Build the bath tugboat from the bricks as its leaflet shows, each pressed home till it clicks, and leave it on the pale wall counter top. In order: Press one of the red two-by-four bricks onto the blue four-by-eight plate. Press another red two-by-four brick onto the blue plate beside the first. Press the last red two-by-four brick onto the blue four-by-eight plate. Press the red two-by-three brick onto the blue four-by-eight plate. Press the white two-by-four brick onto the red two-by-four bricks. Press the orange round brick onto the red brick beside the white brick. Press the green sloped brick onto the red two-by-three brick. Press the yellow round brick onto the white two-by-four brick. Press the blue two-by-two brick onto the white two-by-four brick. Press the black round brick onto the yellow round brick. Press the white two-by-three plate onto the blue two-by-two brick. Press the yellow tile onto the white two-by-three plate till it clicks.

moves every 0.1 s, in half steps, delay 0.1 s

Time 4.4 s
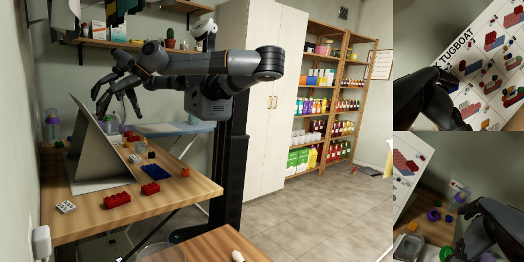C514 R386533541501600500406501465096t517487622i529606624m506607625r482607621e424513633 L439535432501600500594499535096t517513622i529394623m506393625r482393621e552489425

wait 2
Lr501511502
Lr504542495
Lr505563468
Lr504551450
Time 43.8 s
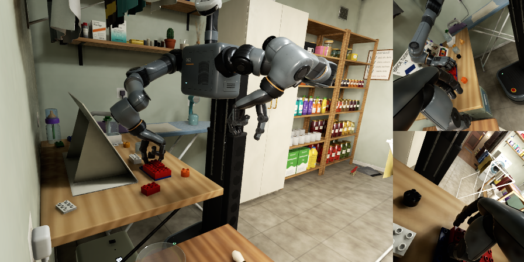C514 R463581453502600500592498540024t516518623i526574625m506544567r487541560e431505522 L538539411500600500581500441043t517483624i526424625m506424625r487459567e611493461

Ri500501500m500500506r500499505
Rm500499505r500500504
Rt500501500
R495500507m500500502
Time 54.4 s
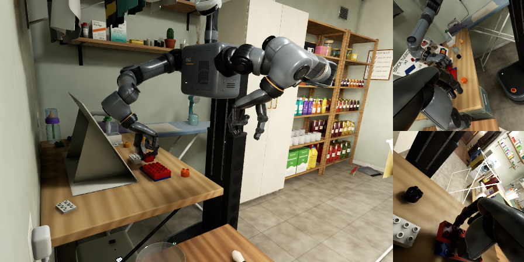C514 R458577452511598486593494535013t515526623i525566625m506545564r487542557e422504529 L538539411500600500581500441043t517483624i526424625m506424625r487459567e611492461

hold
hold
R502504498500498502500
R503508493503498504500
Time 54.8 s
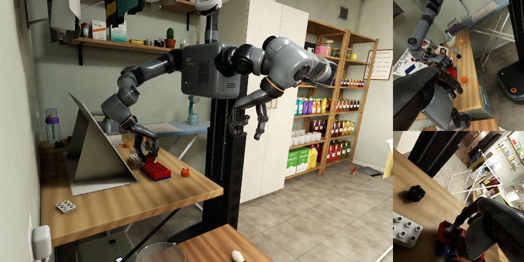C514 R458577452511598486593494535013t515526623i525566625m506545564r487542557e423504529 L538539411500600500581500441043t517483624i526424625m506424625r487459567e611492461

R503510493
R503510495
R500508498
R498506500t510532488r500501500
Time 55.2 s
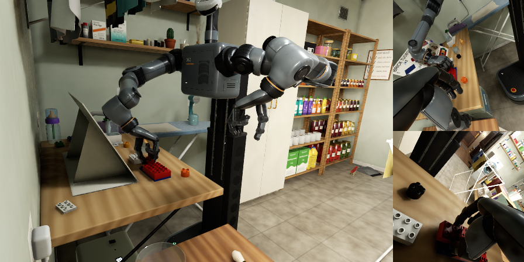C514 R458580450510599488593495536013t515526623i525566625m506545564r487542557e425505527 L538539411500600500581500441043t517483624i526424625m506424625r487459567e611492461

R500506502
R500506500
hold
hold
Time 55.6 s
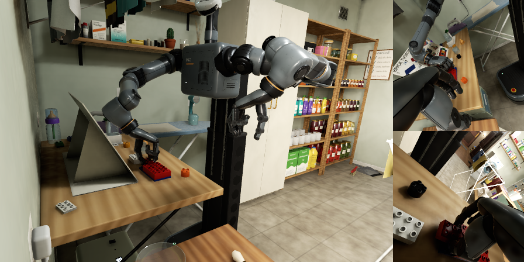C514 R458581451510599488593495536013t517526623i525566625m506545564r486543557e426505527 L538539411500600500581500441043t517483624i526424625m506424625r487459567e611492461

R500504500
hold
R500504500500498500500
R502504500500492500500
R502502500500486500500
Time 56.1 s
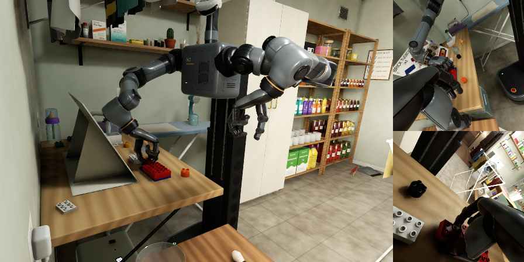C514 R458581451510599487593496537013t518526623i525566625m506545564r486543557e426505526 L538539411500600500581500441043t517483624i526424625m506424625r487459567e611492461

R502504498500488498500
R502504498500492498500
R502510500500498500500t505532488
R500514500500504500500
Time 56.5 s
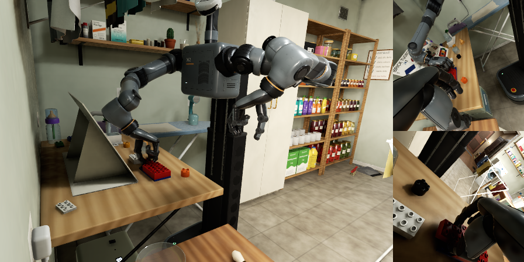C514 R459581450511599488590495544014t518525623i525566625m506545564r486543557e428505524 L538539411500600500581500441043t517483624i526424625m506424625r487459567e611492461

R500518502
R500518500
R500516500
R500516500502500500500t503532488
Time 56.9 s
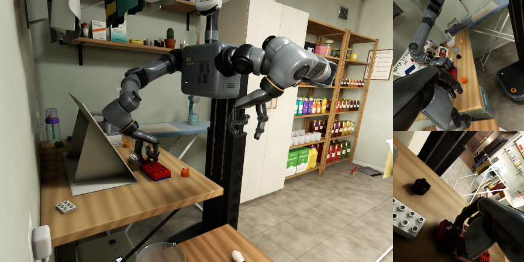C514 R459582450511599487590496542013t517526623i525566625m506545564r486543557e428506525 L538539411500600500581500441043t517483624i526424625m506424625r487459567e611492461

R500510500
R500502500
R500496498
R500492498
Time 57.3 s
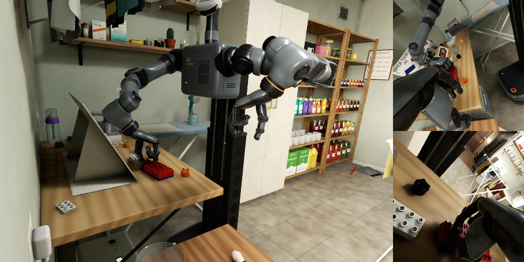C514 R459582450511599488590495542012t512527622i525566625m506545564r486543557e428506525 L538539411500600500581500441043t517483624i526424625m506424625r487459567e611492461

Rt510531489
R500496502
hold
hold
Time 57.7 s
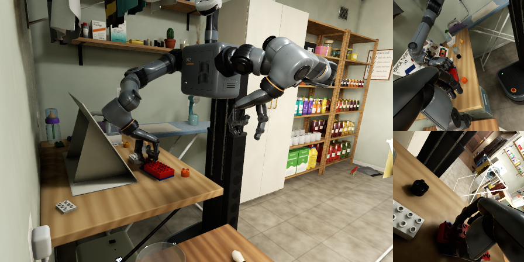C514 R459581450511599488590495542012t512526623i525566625m506545564r486543557e428506525 L538539411500600500581500441043t517483624i526424625m506424625r487459567e611492461

hold
R500504500t506518495i499482493
R500508502t501502500i500498500
R500506502t500499500i500501500
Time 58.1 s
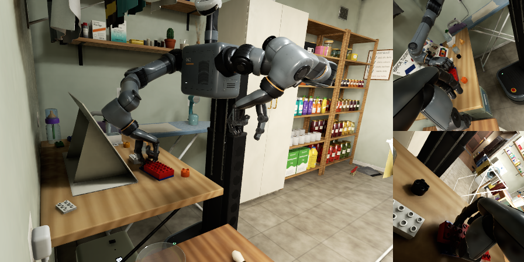C514 R459582450511599488590495542014t513525623i525566625m506545564r486543557e428506525 L538539411500600500581500441043t517483624i526424625m506424625r487459567e611492461

Rt500499500i500501500
Rt500499500i500502500
R500498500t500498500i500502500
R500484500t502493500i501508500m500499504r500499503
R500468502t504494500m500499507r500498506e483480505
